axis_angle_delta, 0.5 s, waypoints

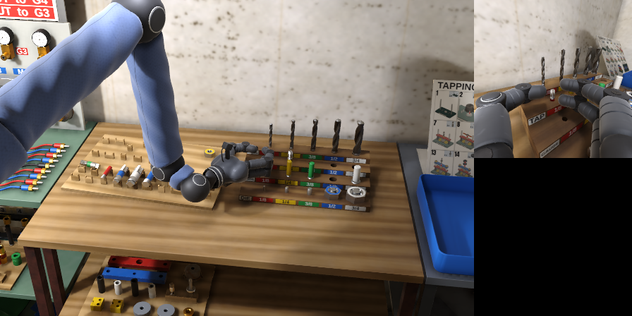R 202 -1115 102, 11 -99 -2, -99 -11 -3, 20, tips 0 -22 158, 15 20 160, -15 20 160. Base. Camera -827 -118 967, 64 -56 -53, -66 -75 1

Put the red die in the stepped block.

position: 1.5 2.7 2.0; rotation: 0.97 0.17 0.15 10.0; gripper: 3.2; thumb: 0.0 -0.6 0.0; index: 0.0 0.6 0.0; middle: 0.0 0.6 0.0
base: 0.0 0.0 0.0
